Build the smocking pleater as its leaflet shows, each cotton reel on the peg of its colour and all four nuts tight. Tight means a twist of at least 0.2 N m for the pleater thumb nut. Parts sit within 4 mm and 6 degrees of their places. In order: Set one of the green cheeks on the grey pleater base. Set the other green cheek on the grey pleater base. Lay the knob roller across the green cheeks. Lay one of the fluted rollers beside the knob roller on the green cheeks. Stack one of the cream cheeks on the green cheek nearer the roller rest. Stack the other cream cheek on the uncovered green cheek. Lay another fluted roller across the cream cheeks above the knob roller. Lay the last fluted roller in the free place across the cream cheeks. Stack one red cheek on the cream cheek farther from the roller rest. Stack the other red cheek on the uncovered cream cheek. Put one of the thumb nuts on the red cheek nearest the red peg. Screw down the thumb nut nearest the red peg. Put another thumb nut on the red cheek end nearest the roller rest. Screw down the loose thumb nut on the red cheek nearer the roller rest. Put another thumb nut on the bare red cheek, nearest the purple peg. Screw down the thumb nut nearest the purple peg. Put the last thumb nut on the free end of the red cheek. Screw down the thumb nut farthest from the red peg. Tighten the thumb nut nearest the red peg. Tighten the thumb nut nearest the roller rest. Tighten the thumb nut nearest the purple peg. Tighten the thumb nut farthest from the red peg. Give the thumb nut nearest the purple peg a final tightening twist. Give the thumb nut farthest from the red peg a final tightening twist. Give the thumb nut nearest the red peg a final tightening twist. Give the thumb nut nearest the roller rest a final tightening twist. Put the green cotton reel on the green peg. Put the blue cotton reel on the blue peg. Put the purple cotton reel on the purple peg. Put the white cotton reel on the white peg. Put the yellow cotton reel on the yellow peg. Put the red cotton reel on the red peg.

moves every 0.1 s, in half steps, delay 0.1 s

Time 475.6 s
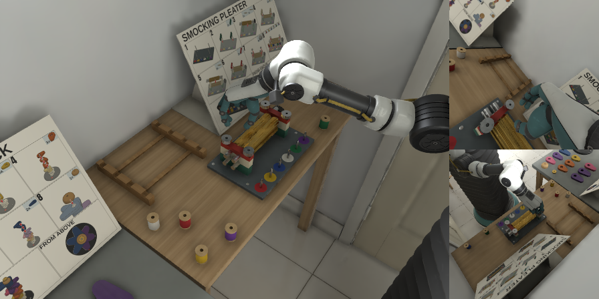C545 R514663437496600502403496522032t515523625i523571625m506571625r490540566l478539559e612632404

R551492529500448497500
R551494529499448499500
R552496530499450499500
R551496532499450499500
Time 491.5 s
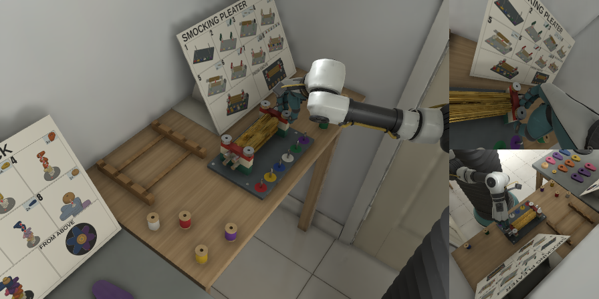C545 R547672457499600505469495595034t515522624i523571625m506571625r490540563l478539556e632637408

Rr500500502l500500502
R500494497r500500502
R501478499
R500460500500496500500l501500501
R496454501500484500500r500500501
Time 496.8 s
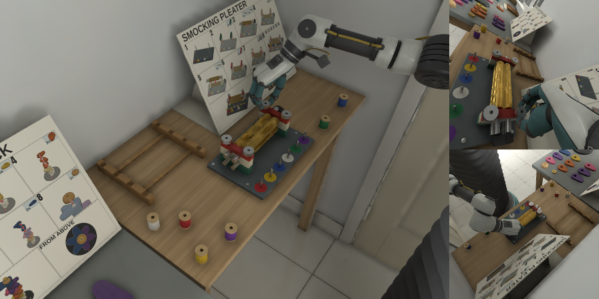C545 R533673468495600498409495460017t514531624i524565625m506561624r490540562l479539556e622616437

Rt503520493i498490497m500494497l500500498
R501496496500506500500t503516495i498493498m500495498r500501497l500500498
R501496496500518500500t502514496m500496499l500501498
R503496494500528500500r500501498
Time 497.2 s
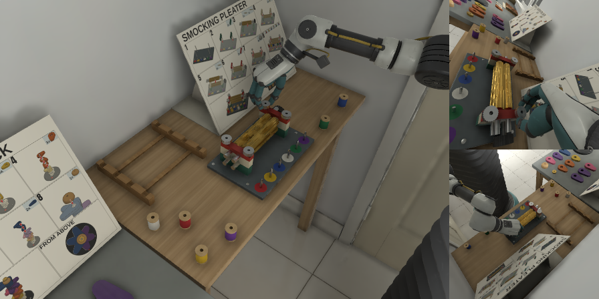C545 R533672468495600498407495462018t514530624i524565625m506562624r490540558l479540553e622616436

R501494493500532500500t503514496l500501499
R501496496500532500500m500495498r500501499l500501499
R500496494501534501500
R500496494501530501500t507515496r500501499l500501499
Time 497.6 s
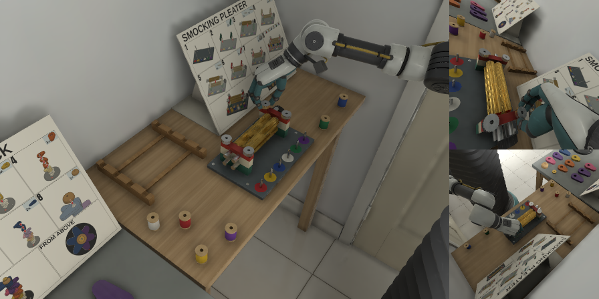C545 R533672468495600499402495483018t511530624i523564625m506563625r490541557l478541551e628619436

R501496499500490500500
R501496499
hold
hold
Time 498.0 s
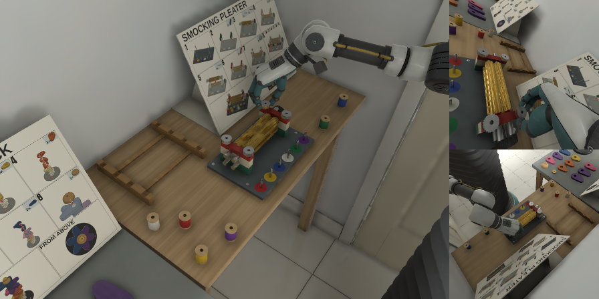C545 R533672468495600499402495481019t513530624i523565625m506562625r490542556l478542551e628619436

hold
Rt507522492i498488496m500491496r500501500l501500501
Rt509533485i498483493m499485493
R501496496500504500500t509534485i498482493
R501496496500514500500t509534485i497481493m499485493
R500494494500524500500
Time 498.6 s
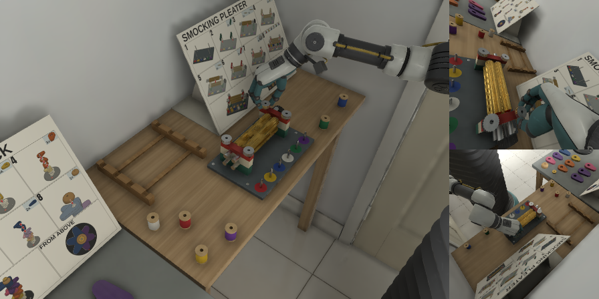C545 R533673468495600499402495482016t513531623i524564625m505561624r490543556l478542551e629619436

R501494493500528500500l500500499
R500496494500530500500
R500496494500530500500
R500496494500528500500t511534484m501486494
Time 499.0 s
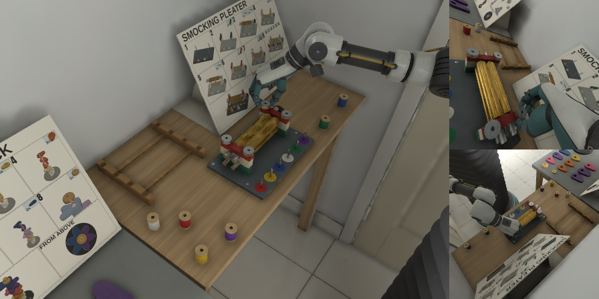C545 R533672468495600500400495498016t512531624i523564625m505561624r490543556l478542551e631622434

R500496494501528501500
R500496494501530501500
R499496493500530500500
R499496493500526500500
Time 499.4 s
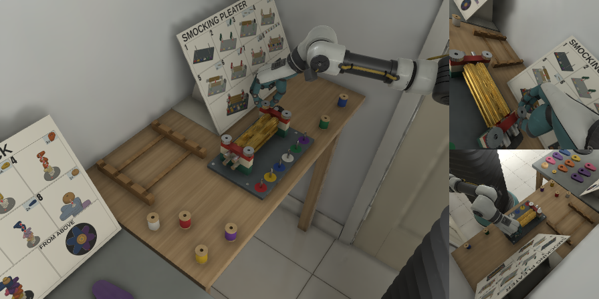C545 R533672468495600501402495517017t511531623i523564625m506562625r490543556l478542551e633624431

R499496493499520501500t513534485m499485493
R500496494499514501500
R499496496500512500500
R500496497500498500500
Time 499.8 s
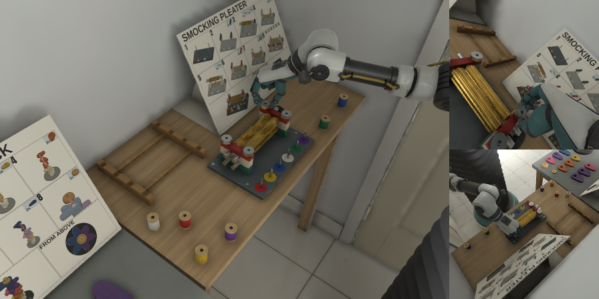C545 R533672468495600502405495530016t511531624i523564625m506562625r490543556l478542551e633626429

hold
Rt515533485m499486493
hold
hold
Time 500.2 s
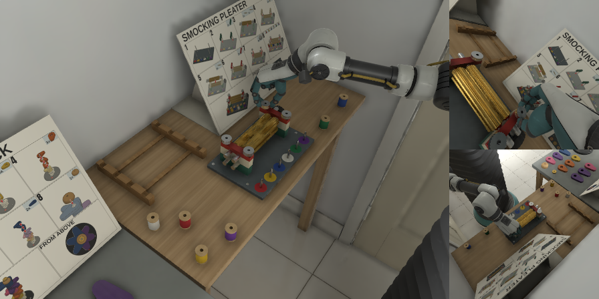C545 R533672468495600501404495528017t512531624i523564625m506561625r490543556l478542551e633626429

R500496497500500500500
hold
hold
hold
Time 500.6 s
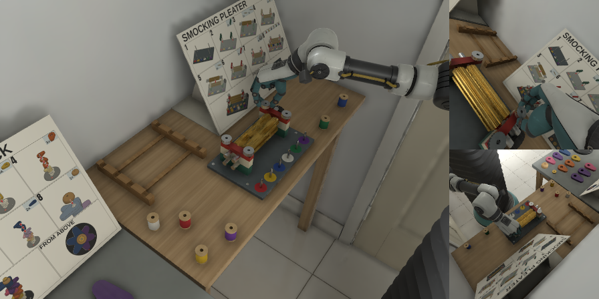C545 R533672468495600501404495528017t513531624i523564625m506561624r490543556l478542551e633626429

Rt512529488i497483494m500489495
Rt505513496i499493498m500495498
Rt500499500i500501500m500501500
Rt500497500i500503500m500503500
Rt500496500i500505500m500504500
Rt502492500i500508500m500508500r500499502l500499503
Rt503493500i500505500m500508500r500498506
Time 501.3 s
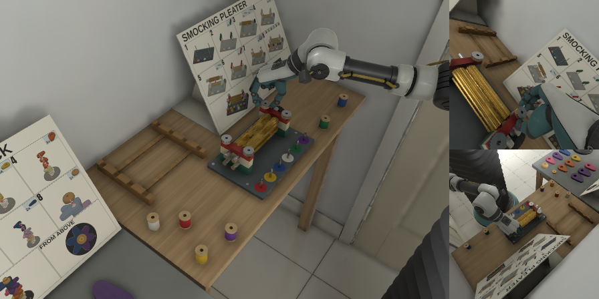C545 R533672468495600501404495528025t512526624i524569625m506565625r490543556l478542551e633626429

Rt502496500i500501500m500505500r500499505l501498506
Rt501500500l500499503
Rr500500502
Rr500500502l500500502
hold
Rr500500502
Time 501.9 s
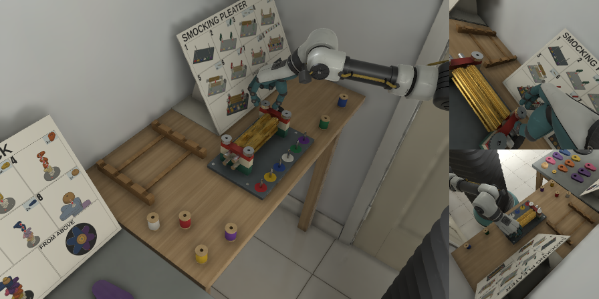C545 R533672468495600501404495528035t515522624i524571625m506571625r490541563l478540557e633626429

Rl500500502
R501490499r500500502
R500476497500502500500r500499501
R506460492500504500500r500499501l501499501
R519450482501504499500
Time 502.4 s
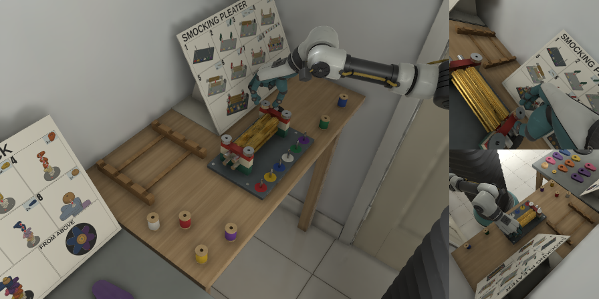C545 R533670468495600501404495529034t515522624i524571625m506571625r490541565l478540559e633626430

R537454469500506497500t500501500
R554470458497510494500t501506500i500497500m500498500r500500499l500500499
R560490453497510494500t500501500i500499500m501500500r499500500l500500499
R548506461497508494500r500500501l500501500
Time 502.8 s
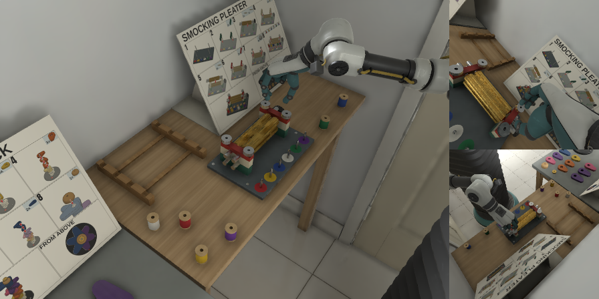C545 R541663462498600501406498534030t515525624i524570625m506570625r490540565l479539559e641624433

R530514473i500501500r500500501l500500501
R513516487i500501500
R503512494
R500506497
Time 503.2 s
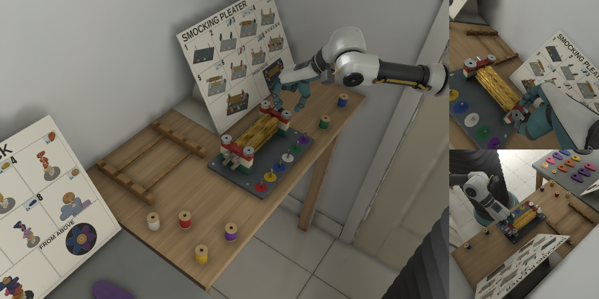C545 R547666457500600500407499537033t515523624i524570625m507571625r490540566l478539560e649625433

R500500497500502500500
hold
hold
hold
hold
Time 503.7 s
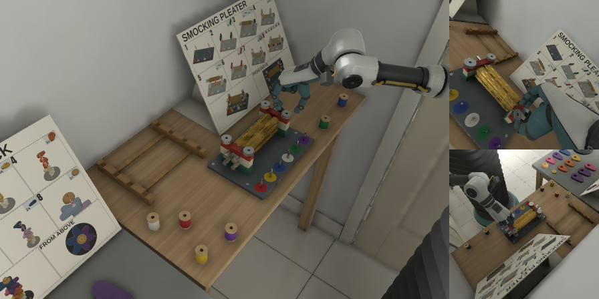C545 R547667457500600500407500538033t515523624i524571625m507571625r490540566l478539560e649625432

hold
R500510497503500506500
R501524499504500510500
R503528497
R501520499
R499512499
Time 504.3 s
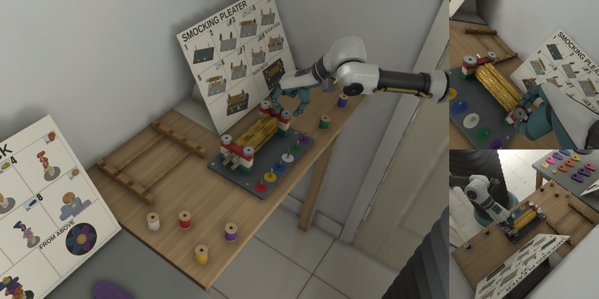C545 R547670457495600502407495538033t515523624i524571625m507571625r490540566l478539560e650627430

R499504499
hold
Rt500505500i500495500m500495500
Rt500511500i500489500m500489500
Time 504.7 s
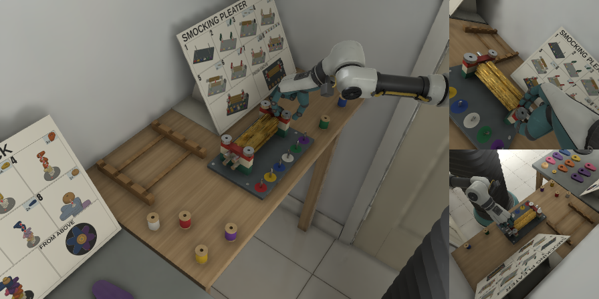C545 R547672457495600502407495538033t515523624i524571625m507571625r490540566l478539560e650628429

Rt500511500i500489500m500489500
Rt501503499i500500499m499501499l500500499
Rt502515495i499495497m499497497r500500498l501500498
Rt504528488i498489495m499490494r500500497l501500497
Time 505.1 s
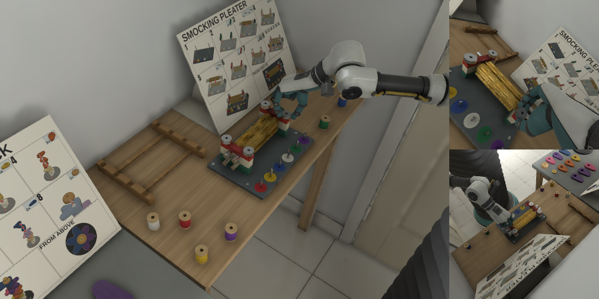C545 R547672457495600502407495538022t515528625i524564626m507565625r490540566l478539560e650628429

Rt504533486i497485495m499487494r500500497
Rt504533486i497483494m499485494r500500497l501500497
Ri497482494r500500497
Rr500500497l501500498
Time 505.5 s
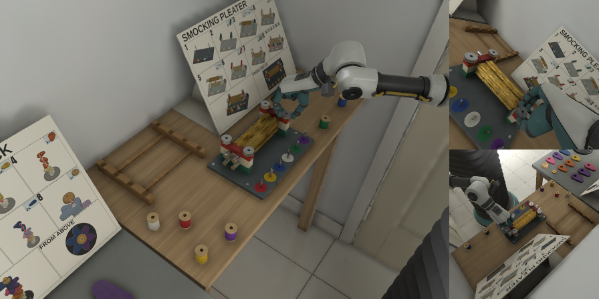C545 R547673457495600502407495538018t514531623i523565625m505563623r490540563l479539557e650628429

Rm501488495r500500497l500500498
hold
R499496499501504501500r500501497l500500498
R497496497501512501500
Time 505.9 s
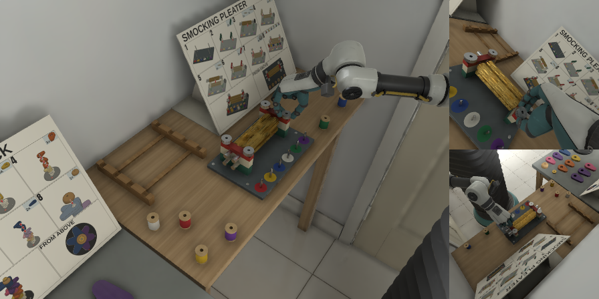C545 R547672457495600502407495538018t514530624i523564625m506563624r491540559l479539554e650628429

R497496497500520500500
R497496497500522500500r499501499l500501499
R497496497500524500500
R497496497501524501500
